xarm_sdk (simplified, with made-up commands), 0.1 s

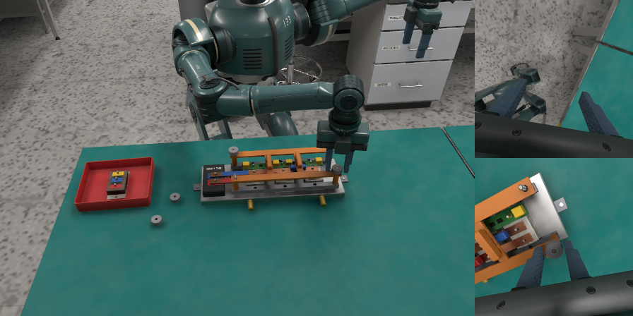R 556 -80 94, 0 1 -100, 62 78 1, 32. L 362 339 207, 0 -3 -100, 92 -38 1, 80. Base. Camera 1084 -616 780, -66 34 -67, 49 87 -4
right.set_servo_cartesian([555.9, -79.9, 94.0, 179.5, -0.2, 141.7])
right.set_gripper_position(244)
left.set_servo_cartesian([361.8, 339.0, 207.0, 179.4, 1.6, 67.4])
left.set_gripper_position(619)
base.move(0.0, 0.0, 0.0)

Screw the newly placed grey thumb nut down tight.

right.set_servo_cartesian([556.3, -79.0, 94.0, 179.5, -0.2, 139.7])
right.set_gripper_position(144)
left.set_servo_cartesian([361.7, 339.2, 207.0, 179.4, 1.6, 67.4])
base.move(0.0, -0.1, 0.0)
